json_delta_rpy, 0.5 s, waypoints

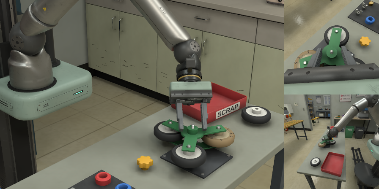R 674 63 91, 52 -53 -66, -71 -70 0, 51. Camera 1283 -805 662, -61 67 -42, 74 67 0

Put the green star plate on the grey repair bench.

{"arm": {"position": {"x": -0.1, "y": -0.1, "z": 0.0}, "rotation": {"roll": 0.1, "pitch": 0.1, "yaw": 0.0}, "grip": 0.16}}
